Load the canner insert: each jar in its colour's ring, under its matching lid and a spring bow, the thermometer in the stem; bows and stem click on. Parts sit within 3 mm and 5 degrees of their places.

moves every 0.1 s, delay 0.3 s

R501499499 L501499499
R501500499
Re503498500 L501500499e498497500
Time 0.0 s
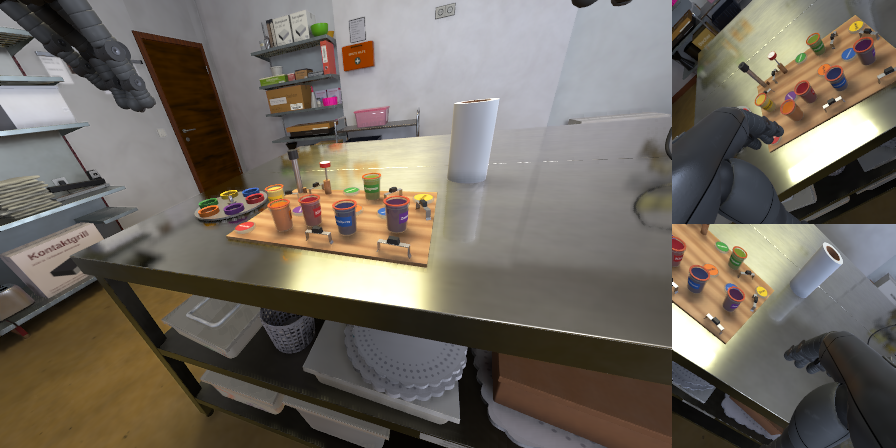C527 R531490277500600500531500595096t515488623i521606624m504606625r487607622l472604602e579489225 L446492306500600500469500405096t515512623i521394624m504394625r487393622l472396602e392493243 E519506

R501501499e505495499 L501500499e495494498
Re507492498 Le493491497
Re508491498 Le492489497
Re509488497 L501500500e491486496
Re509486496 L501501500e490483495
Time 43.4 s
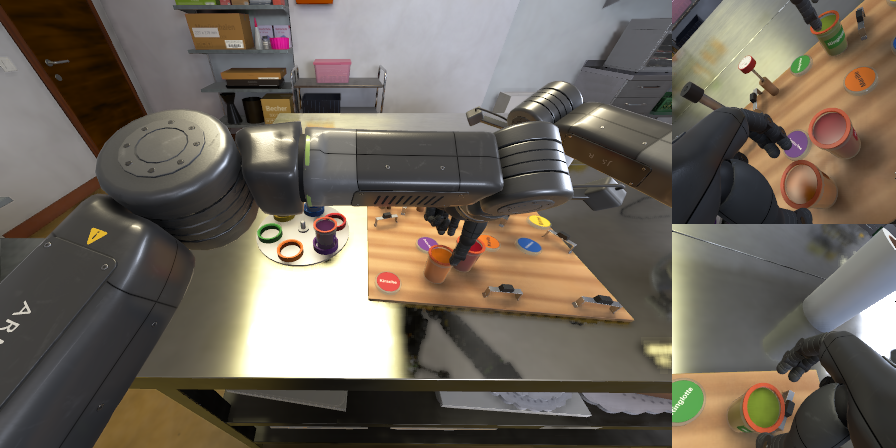C540 R599576375500600500565500576061t515509624i524585625m506585625r490540566l479539560e609536281 L553576327500600499482499402060t515491624i524416625m506415625r490459566l479460559e468527296 E500530

hold
R497497498 L497499499
L497499499
hold
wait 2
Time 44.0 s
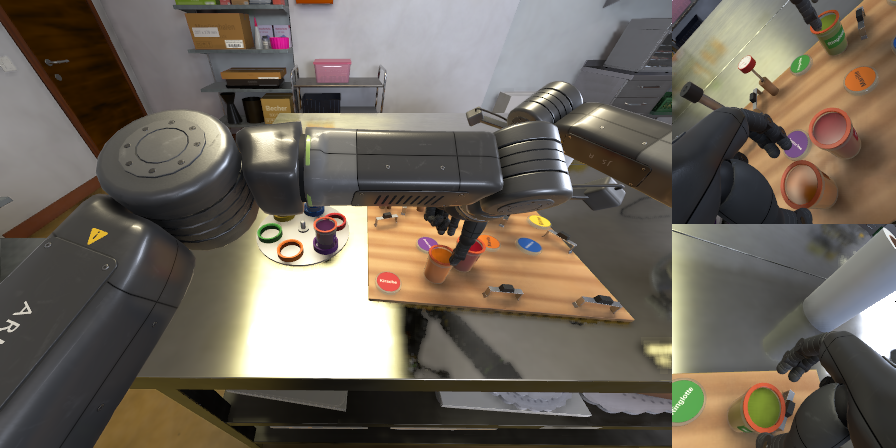C540 R598576375500600500565500576061t515509624i524585625m506585625r490540566l479539560e609536281 L552576327500600499482499402060t515491624i524416625m506415625r490459566l479460559e467527296 E500530

R499504500 L499505499
R499510500 L498511499
R499515500 L498515499
R500516499 L499515500e502514504
R499514499 L499515499e502517505
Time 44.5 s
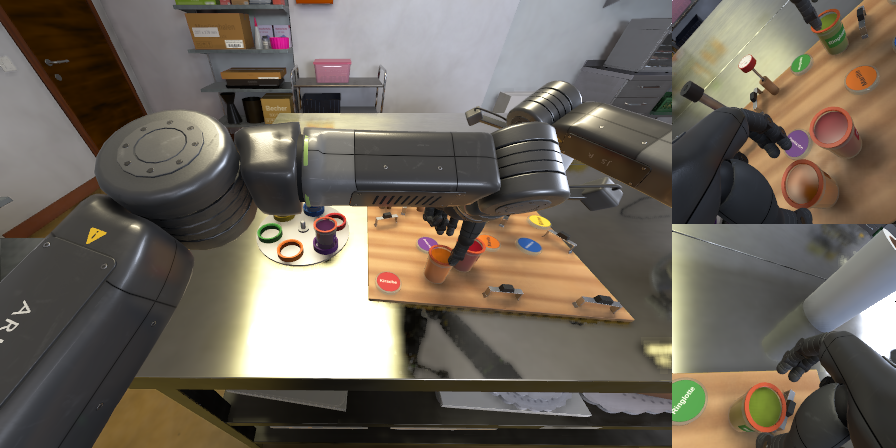C540 R598577375500600500565500576061t515509624i524585625m506585625r490540566l479539560e609537282 L552578327500600499482499402060t515491624i524416625m506415625r490459566l479460559e467528297 E500530

R499512498 L499513498e501515504
R499508498 L499508498e500512503
L499501499e502503500
R499498499 Le501502500
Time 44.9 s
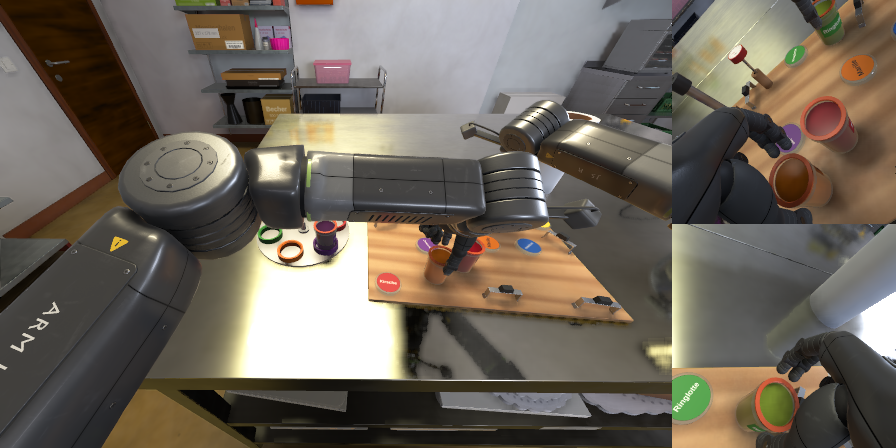C540 R598584375500600500565500576061t515509624i524585625m506585625r490540566l479539560e610540281 L552584327500600499482499402060t515491624i524416625m506415625r490459566l479460559e467534299 E500530

hold
hold
hold
hold
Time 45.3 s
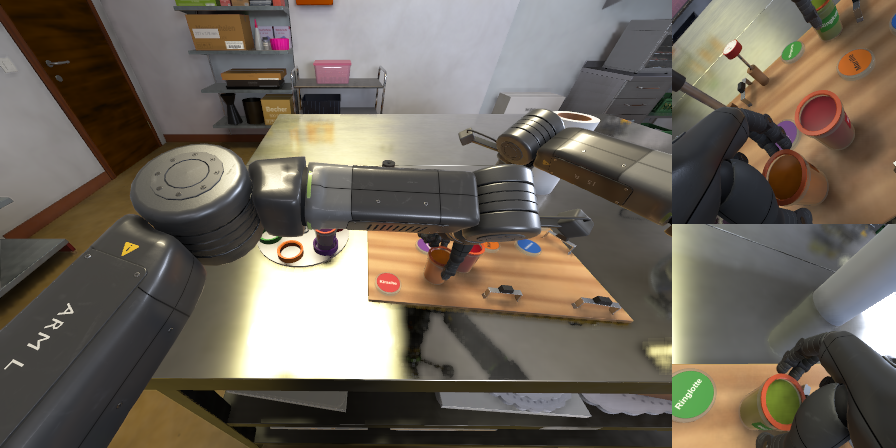C540 R598586375500600500565500576061t515509624i524585625m506585625r490540566l479539560e610540282 L552586327500600499482499402060t515491624i524416625m506415625r490459566l479460559e467535299 E500530

R499498499 L499498500
hold
hold
hold
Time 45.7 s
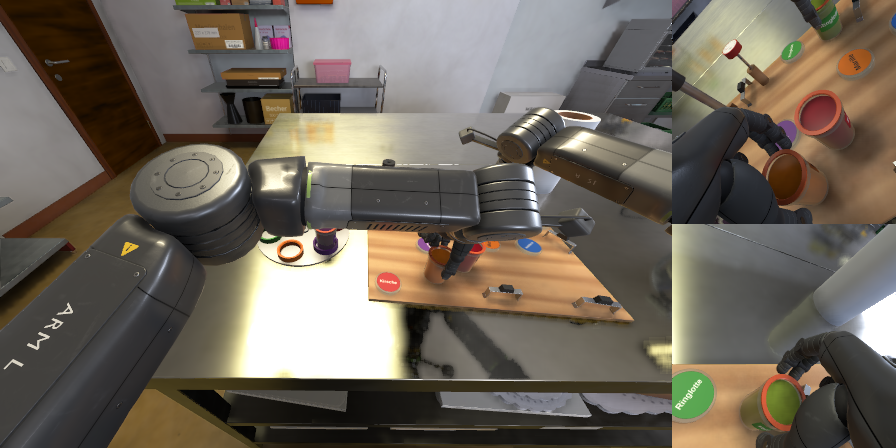C540 R598586375500600500565500576061t515509624i524585625m506585625r490540566l479539560e610540281 L552586327500600499482499402060t515491624i524416625m506415625r490459566l479460559e467535299 E500530

Rt500506500i500494500m500495500 Lt500494500i500506500m500506500
Rt500512500i500489500m500489500 Lt500489500i500512500m500511500
Rt500512500i500489500m500488500 Lt500498500i499501500m500501500
Rt500504500i500499500m500499500l500500499 Lt500492499i499503500m500503499r500500499l500500499
Rt501511499i499498500m500499499r500500498l500500498 Lt501484498i499505499m500506498r500500497l500500497
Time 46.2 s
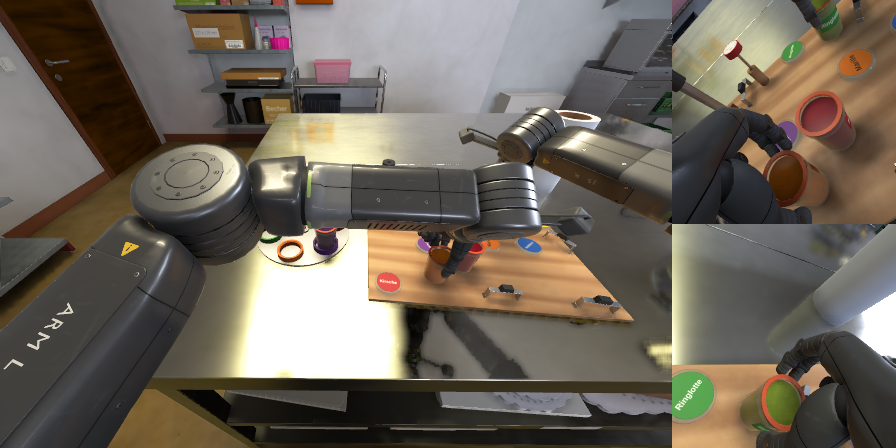C540 R598586375500600500565500576050t515514624i524579625m506580625r490540566l479539560e610540281 L552586327500600499482499402049t515486624i524422625m506421625r490459566l479460559e467535299 E500530

Rt502519497i499494499m500495498r500500497l501500497 Lt501478496i499511499m500511498l501500497
Rt502519496i499492498m500492497r500500497 Lr500500497
Rt501520495i499486497m500487497r500500497l501500497 Lt501480495i499512498m500512497r500500497l501499498
R498491499t501519496i499486498r500500497 L498492499l500500498
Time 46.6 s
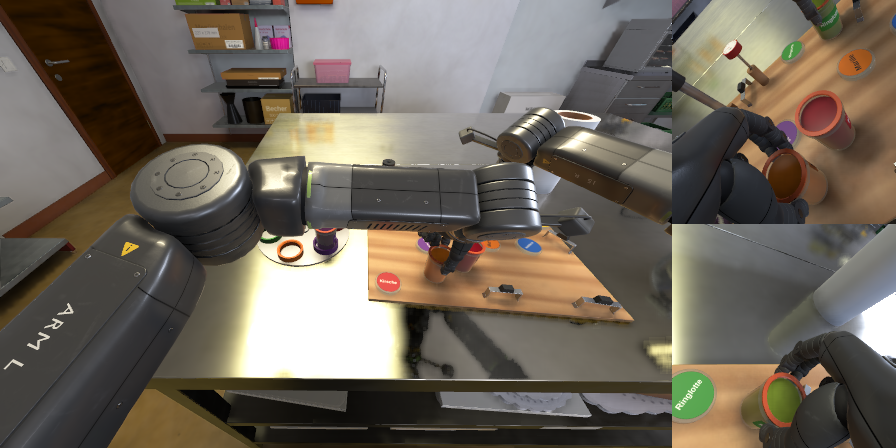C540 R598586375500600500565500576044t515519624i523578626m506578625r490540564l479539558e610540281 L552586327500600499482499402043t515481624i523423625m506422625r490459563l479460557e467535299 E500530

R497481499i499487498r500500497l500500498 L497482499r499500497l500500498
R489470498501498500500t501520496r500500497l500500498 L488473501l500500498
R475463496500494500500i499489498l500500498 L472469503500501500500r500499497l500499498
R462461494500491500500 L458470506e460486504
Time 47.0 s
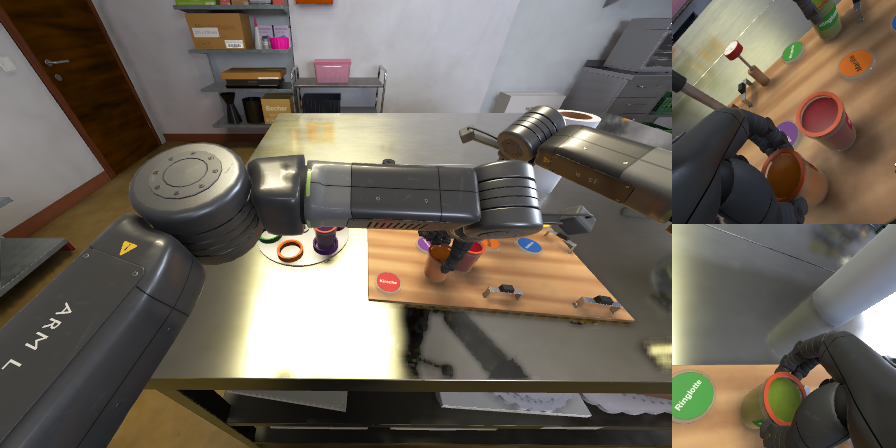C540 R598583375500600500565500576042t515519624i524576625m506576625r490539561l479539555e609539281 L552583327500600499482499402042t515481624i524424625m507423625r490460560l479460554e467534299 E500530

R454463494500489500500r500501498l500501498 L450474507500501500500e455486503
R452466494500488500500 L447477508500501500500t502480496r500499498l500499498e451489501
R452467493500488500500 L447477508
R452467493500488500500r499501499l500501499 L448476508500501500500
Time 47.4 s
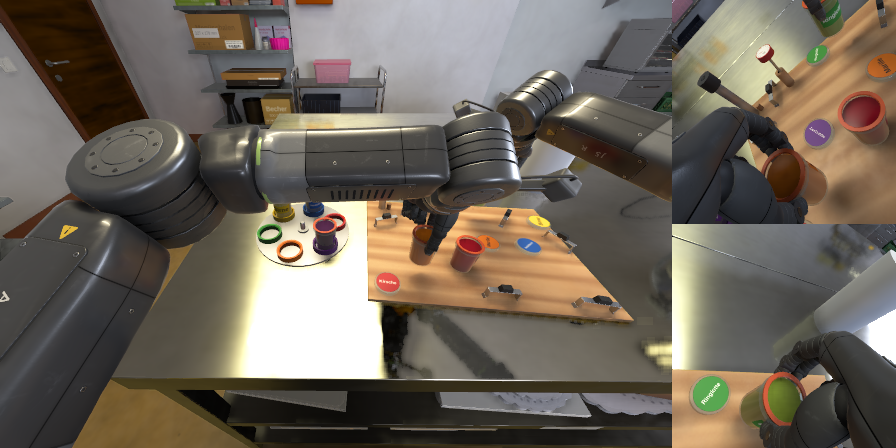C540 R585569374500600500556500583042t515519624i524576625m506576625r491540558l479539553e606533283 L537572330500600500481500402042t515481624i524425625m507423625r490459558l479459552e453528300 E500530

R451469493500488500500 L447478507t501479496r499499499
R448473493500487500500 L447477508500501500500
R446477493500486500500t500521495r500502499l500501500 L446477508e456496488
R444483492500486500500e476489509 L447477508500501501500e457496486
